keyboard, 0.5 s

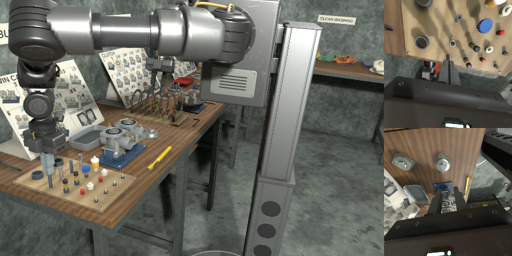R -119 378 1250, -8 94 -33, 97 0 -23, 28. L -388 506 803, 0 100 0, 93 0 -36, 2. Base. Camera 1428, 3 40 92, 100 -6 0

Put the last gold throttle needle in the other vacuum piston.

L> d3 r64 w5 x2
